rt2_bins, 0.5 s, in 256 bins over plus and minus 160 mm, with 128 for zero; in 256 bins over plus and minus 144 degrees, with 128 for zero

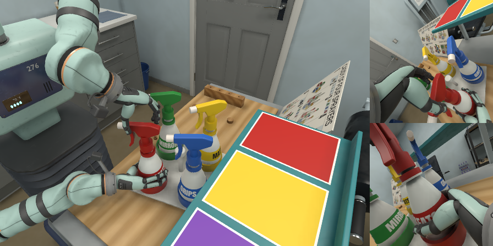R 472 92 71, 1 97 -24, 100 -1 1, 66, tips 18 3 104, 22 81 105, 7 80 105. L 472 80 254, 0 0 -100, -33 -94 0, 58, tips 13 -4 104, 20 -75 105, 5 -75 105. Base. Camera 792 -189 607, -44 61 -66, 82 57 -2

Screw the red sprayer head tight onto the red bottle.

0 128 128 128 128 128 128 95 128 128 128 128 128 128 128 128 128 129 130 111 128 128 88 128 129 116 127 127 134 128 128 134 127 128 128 128
